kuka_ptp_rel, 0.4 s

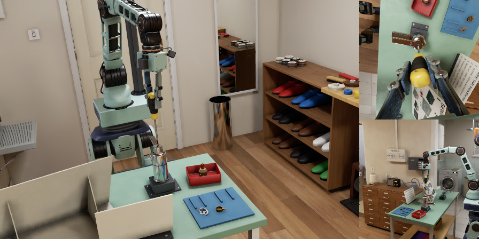R joints 0 19 11 83 -8 77 76, 535 50 367, 4 -7 -100, 90 44 0, 31. Torso joints 442. Base. Camera 1865 -289 838, -88 29 -37, 34 94 -8

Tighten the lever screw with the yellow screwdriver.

PTP_REL {A1 7.32, A2 -1.97, A3 6.52, A4 3.44, A5 0.88, A6 -3.50, A7 -49.04}
GRIP(22.6)
